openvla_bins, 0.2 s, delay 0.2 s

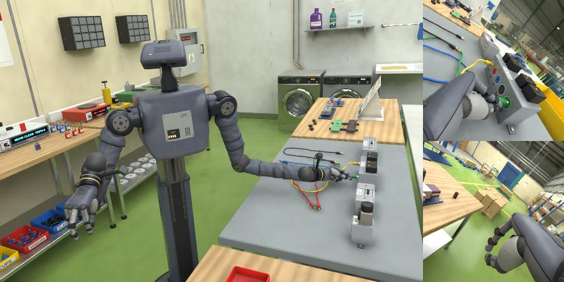R -359 263 962, 7 100 -3, -15 -2 -99, 19, tips 11 23 124, 20 37 119, 4 78 126, -10 41 60, -22 40 54. L 649 170 1578, 91 34 -24, -35 33 -87, 0, tips 11 -44 124, 22 -42 123, 7 -51 126, -10 -40 63, -22 -40 57. Base. Camera 778, -8 -94 -33

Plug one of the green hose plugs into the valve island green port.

128 128 128 128 128 128 50 128 128 128 128 128 128 128 128 128 128 128 128 128 128 128 128 128 128 128 128 128 0 128 130 129 128 128 128 128 127 129 128 128 128 128 128 127 128 128 128
